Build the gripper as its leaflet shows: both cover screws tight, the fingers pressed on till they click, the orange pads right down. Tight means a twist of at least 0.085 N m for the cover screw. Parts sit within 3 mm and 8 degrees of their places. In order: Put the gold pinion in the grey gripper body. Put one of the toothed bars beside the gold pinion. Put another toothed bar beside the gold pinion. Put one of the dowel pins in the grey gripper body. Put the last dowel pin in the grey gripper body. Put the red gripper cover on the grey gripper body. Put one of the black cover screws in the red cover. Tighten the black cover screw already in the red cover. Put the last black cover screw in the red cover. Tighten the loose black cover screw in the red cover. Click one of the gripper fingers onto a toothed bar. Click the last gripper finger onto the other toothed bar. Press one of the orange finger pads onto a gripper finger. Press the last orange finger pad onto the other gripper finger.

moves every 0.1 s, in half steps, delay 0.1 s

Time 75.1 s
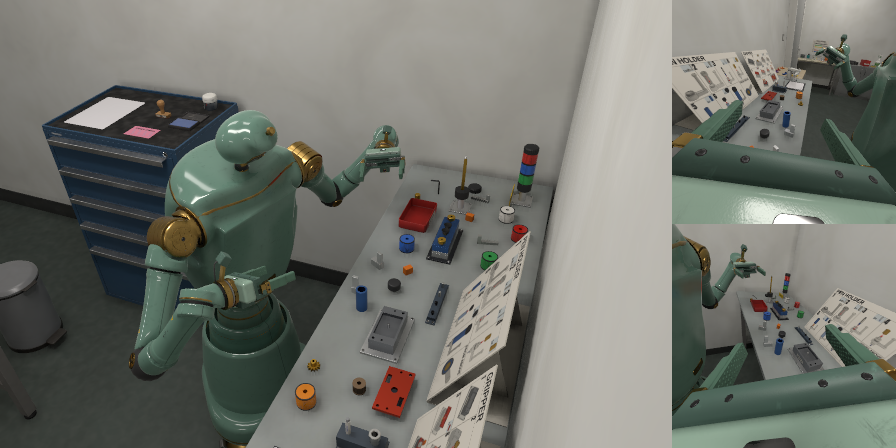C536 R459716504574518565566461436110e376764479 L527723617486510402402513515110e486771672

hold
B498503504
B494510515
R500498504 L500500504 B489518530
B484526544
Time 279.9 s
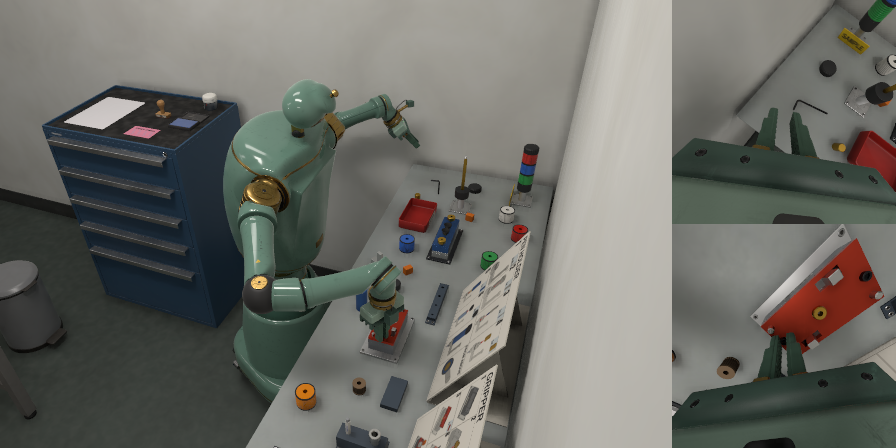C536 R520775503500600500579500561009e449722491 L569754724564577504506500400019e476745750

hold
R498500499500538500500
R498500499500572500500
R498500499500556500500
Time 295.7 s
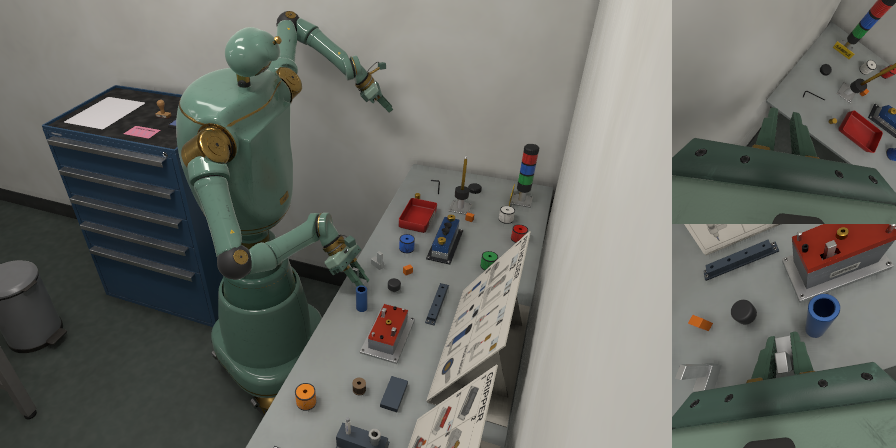C536 R511777558557575465448500414019e426728529 L543722739564577503506500400019e452648770

hold
R498478499
R499454497500498500500
R502428489
R506412478500496500500
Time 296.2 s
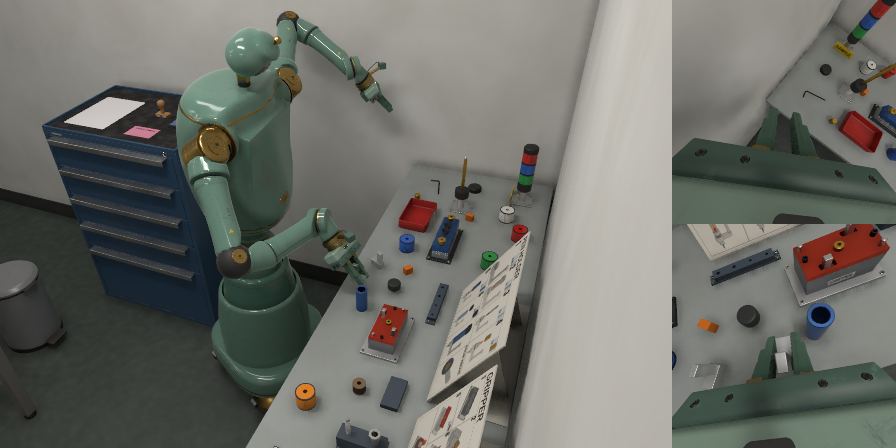C536 R511769557557574466449500414019e426726527 L543722739564577503506500400019e452648770

R510414457500494500500
R514428436500494500500
R518450417501494498500
R523470406501494498500
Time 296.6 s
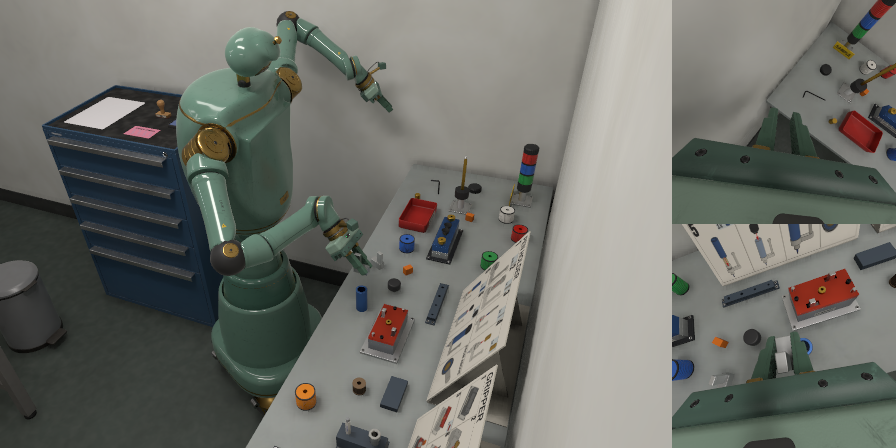C536 R514755547559574468453500412019e425718521 L543722739564577503505500400019e452648770

R521484400500494500500
R522492399498494499500
R522500399499494497500
R520508402501494498500
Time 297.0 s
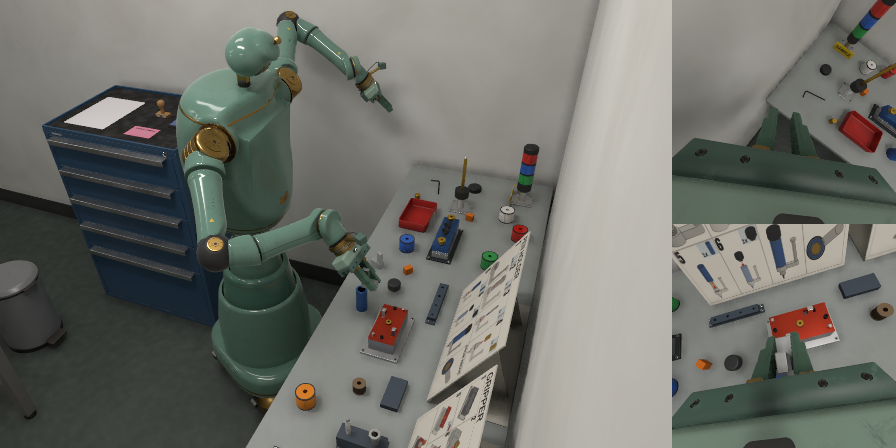C536 R519752526560574471457500410019e419709515 L543722739564577503505500400019e452648770

R516530416500494500500
R512550435498494499500
R506558464
R500550488
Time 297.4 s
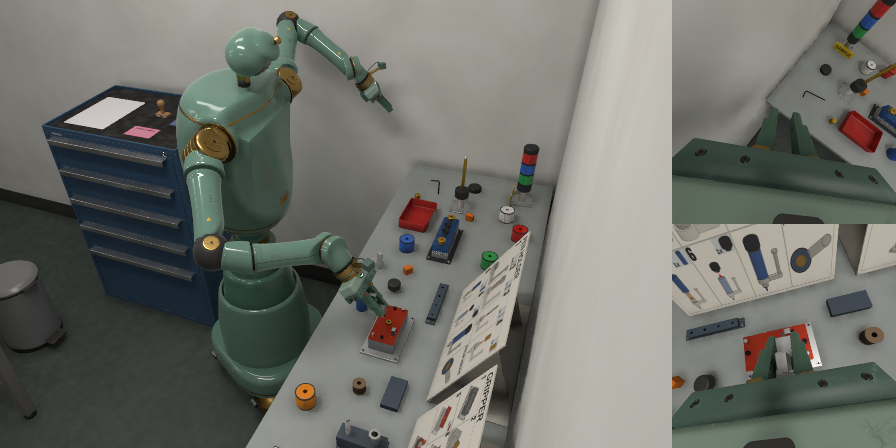C536 R523761509562574474461500408019e418709514 L543722738564577503505500400019e452648770

R498532499500500500500
R499514502
hold
hold
